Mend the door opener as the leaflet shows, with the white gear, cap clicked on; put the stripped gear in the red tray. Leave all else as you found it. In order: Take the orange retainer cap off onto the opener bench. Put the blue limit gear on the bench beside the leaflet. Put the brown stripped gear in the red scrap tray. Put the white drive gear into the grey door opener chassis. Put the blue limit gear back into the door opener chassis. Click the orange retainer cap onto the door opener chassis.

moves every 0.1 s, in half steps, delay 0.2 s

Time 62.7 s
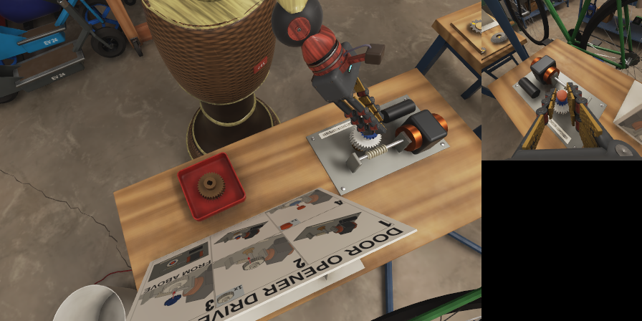C567 R558633324564571472460500408023e490492389

hold
hold
hold
hold
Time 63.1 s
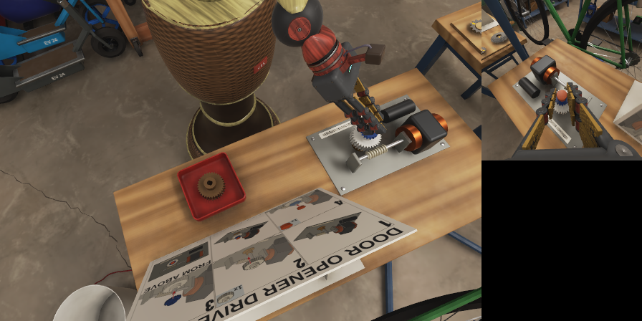C567 R559633324564572472460500408025e490491389

hold
hold
R494490504
R487478507
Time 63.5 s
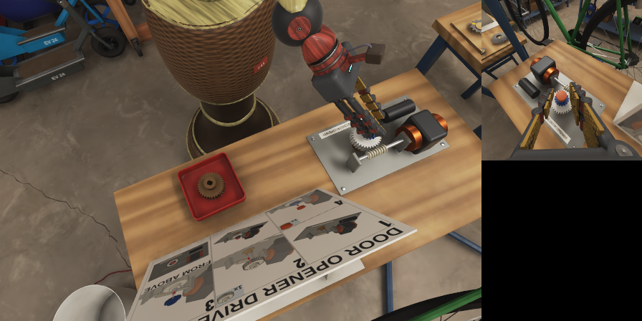C567 R558632323564571472460500408036e489491389

R473460512500500500540
R456444519500500500540
R442434525500500500540
R433430531500500500540
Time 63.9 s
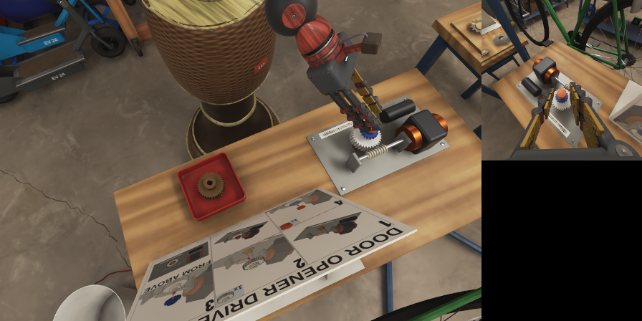C567 R554626325564571472460500409036e487488392

R431432531500500500540
R433436529502500500540
R444446524502498502540
R461462515502498502535
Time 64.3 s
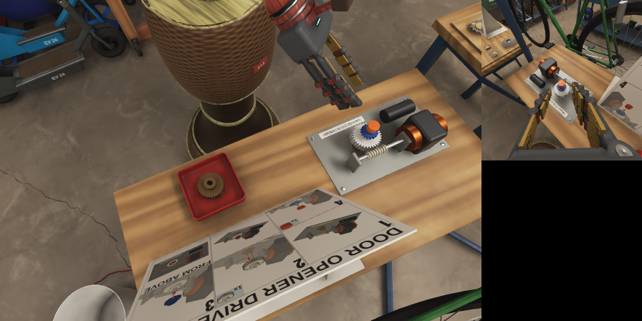C567 R540612332564571471459500409051e477477406

R479480508
R492492503500500500500
hold
R498496502
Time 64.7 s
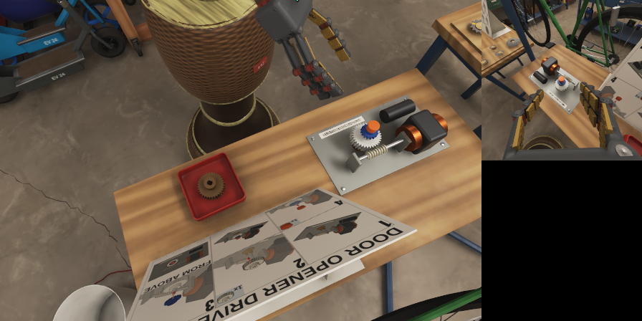C567 R533605335564572472460500409086e473472415

hold
hold
hold
hold
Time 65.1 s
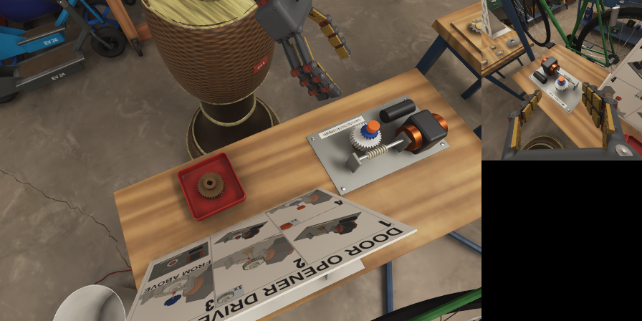C567 R533605335564572472460500409090e473472416

hold
hold
hold
hold
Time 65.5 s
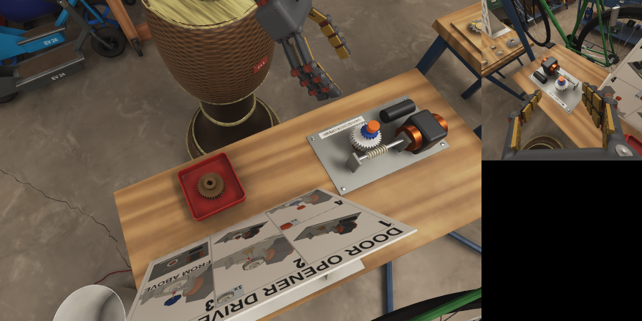C567 R533605335564572472460500409090e473472416

hold
hold
hold
hold
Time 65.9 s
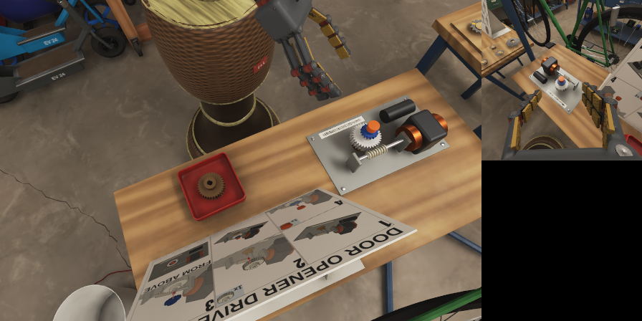C567 R533605335564572472460500409090e473472416

done
